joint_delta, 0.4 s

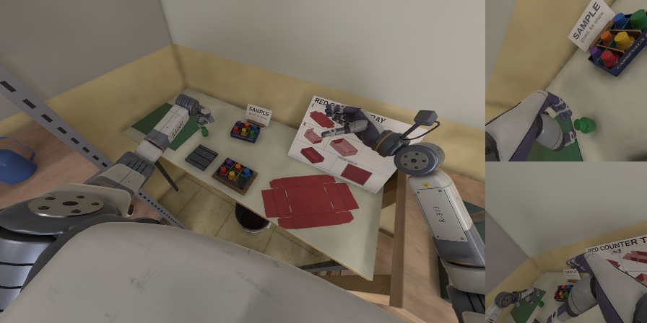R joints 31 40 -27 111 -105 38 -123, 573 -81 345, 3 96 -29, 100 -1 8, 96, tips 15 -12 123, 21 106 124, 4 106 125, -13 107 122, -28 104 102. L joints 35 37 -20 69 29 -58 -6, 671 460 87, 3 29 -96, -100 10 0, 26, tips 15 -27 124, 24 -67 126, 6 -67 125, -10 -40 66, -21 -39 59. Torso joints 772. Base. Camera 119 26 673, 54 20 -81, 35 -94 0

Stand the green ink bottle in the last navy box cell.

R500500500500501500500500 L498496499492493510502501t500500500i500499500m500501500r500500500l500500500 B500500500
